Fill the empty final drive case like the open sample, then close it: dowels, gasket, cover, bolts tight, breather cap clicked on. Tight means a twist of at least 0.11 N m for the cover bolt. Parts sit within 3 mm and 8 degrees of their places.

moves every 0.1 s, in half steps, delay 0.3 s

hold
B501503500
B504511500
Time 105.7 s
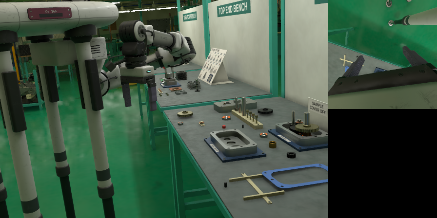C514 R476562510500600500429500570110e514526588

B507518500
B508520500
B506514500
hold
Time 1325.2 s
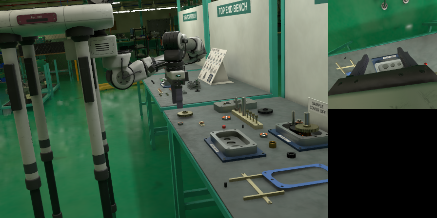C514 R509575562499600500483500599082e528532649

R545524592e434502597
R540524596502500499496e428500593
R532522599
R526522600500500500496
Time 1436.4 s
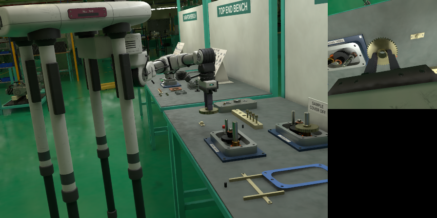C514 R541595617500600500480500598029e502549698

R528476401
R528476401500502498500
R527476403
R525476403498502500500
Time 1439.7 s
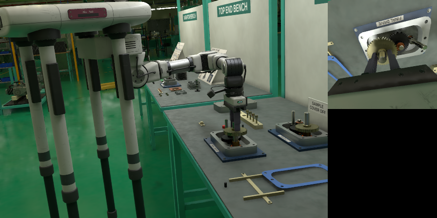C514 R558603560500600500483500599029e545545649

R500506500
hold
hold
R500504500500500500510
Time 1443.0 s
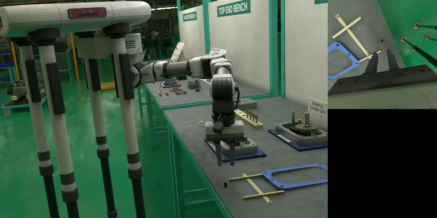C514 R537609491500600501400500507027e544543582

R500500500500500500500
hold
hold
hold
hold
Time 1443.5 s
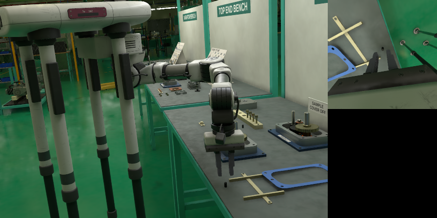C514 R536614488500600500400500501024e542546578

R498516498
R496532497
R498538500
R500534500
R500522500
hold
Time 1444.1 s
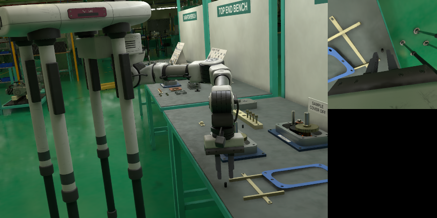C514 R536617488500600500400500501024e542548578

hold
R500498500500500500476
hold
hold
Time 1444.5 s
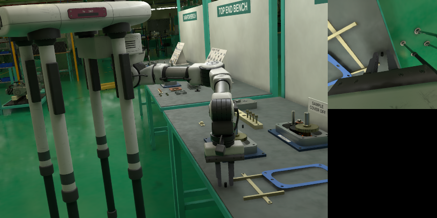C514 R536622488500600500400500501024e541550577

hold
hold
hold
hold
hold
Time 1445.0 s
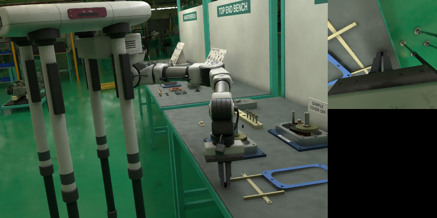C514 R536621488500600500400500501007e541550577

R505474509
R510450524
R523448553
R536464582500500500500
R544472595
R543476599
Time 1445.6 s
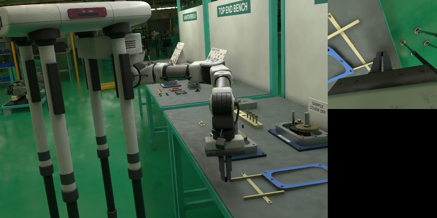C514 R537615492500600500400500501007e544546584

R541476599
R542476597
R544476597e507492597
R544478597
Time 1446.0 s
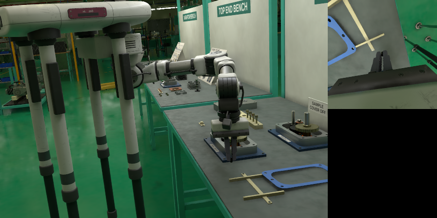C514 R546608512500600499400500501007e550541605

R544486595
R539498588
R526524559
R513544529
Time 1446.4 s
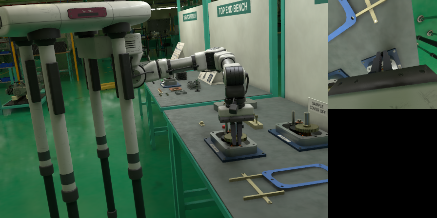C514 R554604531500600500400500501007e550540621

R505534509
hold
hold
hold
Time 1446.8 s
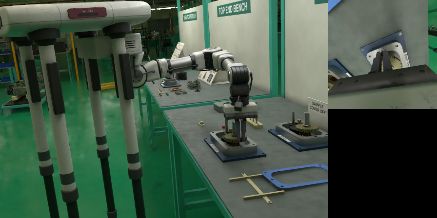C514 R560609545500600500400500501007e549542634

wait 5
R500502498
R500504498
R500508498
R500508500
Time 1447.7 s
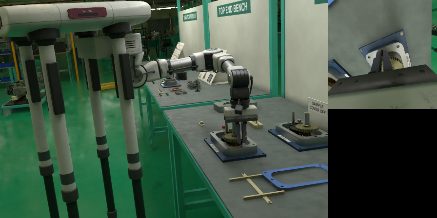C514 R560610545500600500400500501007e549542634

R500510500
R500512500
R498512500
R500512500
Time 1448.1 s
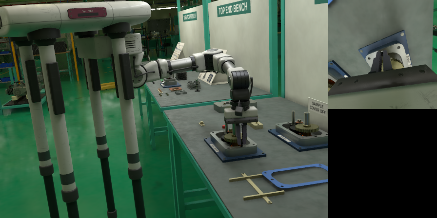C514 R560611544500600500400500501007e549543634

hold
hold
hold
R500500500500500500510
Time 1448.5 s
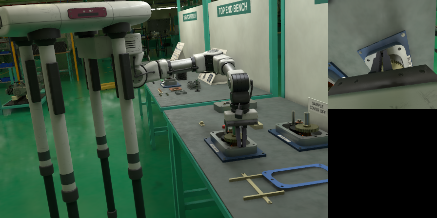C514 R560613544500600500400500501006e549544634

R500500500500500500508
hold
hold
hold
hold
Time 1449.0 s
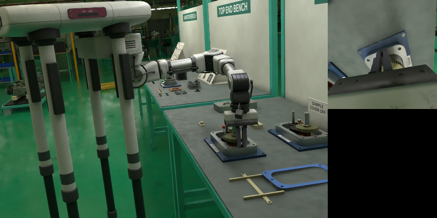C514 R560613544500600500400500501007e549544634

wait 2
R500474500
R500446500
R500426500
R500416500
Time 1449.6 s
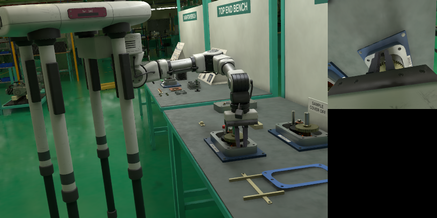C514 R560613544500600500400500501014e549543634

R502412502
R504414511500504500500
R508428536500516500500
R513450563500530500503
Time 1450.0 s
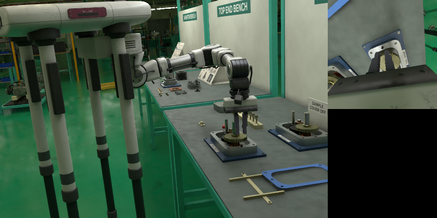C514 R560599544500600500400500501014e548536634

R519484585502540500500
R522516593502544500500
R521532597500546500500
R523534600500546500500
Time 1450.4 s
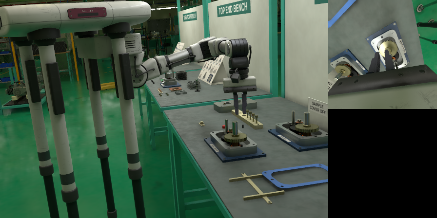C514 R562583552500600500401500513014e546529641

R523534600500546500500
R523536598502546500500e462538575
R521536597502546500500
R521536597500546500504
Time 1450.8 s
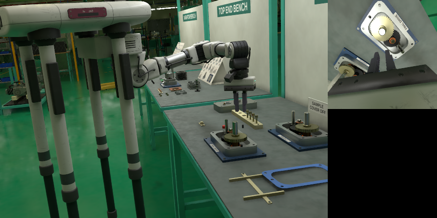C514 R566588573500600500411500545017e539535660

R521534597500546500500
R523534598502546500505
R523534598502546500500
R523534600500546500500
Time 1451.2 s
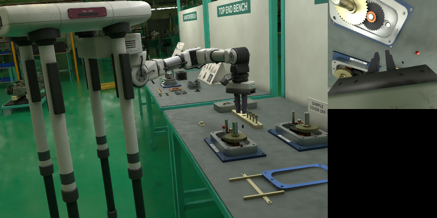C514 R571596595500600499431500573017e530543675

R521534599500546498500
R520536591500544498500
R515542564502532500500
R508544534502516500500
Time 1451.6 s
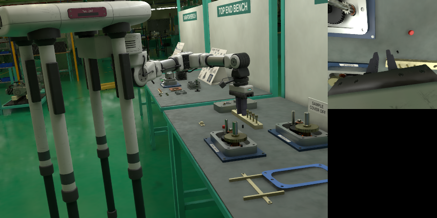C514 R575603616500600500460500592022e519547687

R504528513
R502508502500502500500
R500500500
hold
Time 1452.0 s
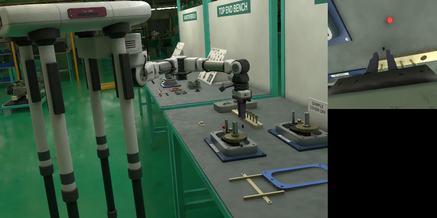C514 R578612630500600500483500598022e512552692

hold
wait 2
R502516500
R504534501
R504540501
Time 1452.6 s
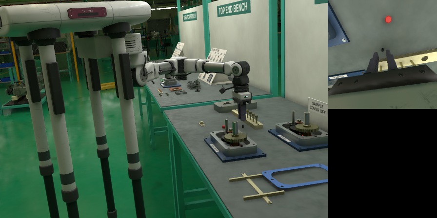C514 R579613631500600500483500599022e512552692

R502534500
R500520500500500498500
hold
hold
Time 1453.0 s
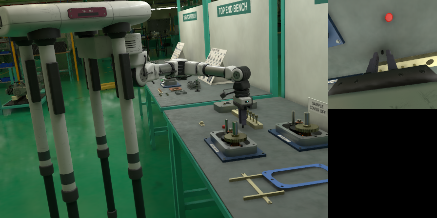C514 R579620631499600500483500599022e512555692

R500498500500500500478
hold
R500500500
hold
hold
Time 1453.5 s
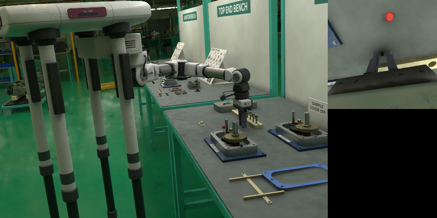C514 R579621631500600500483500599022e512556692

hold
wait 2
R493478493e500498500
R483456479
R465454455
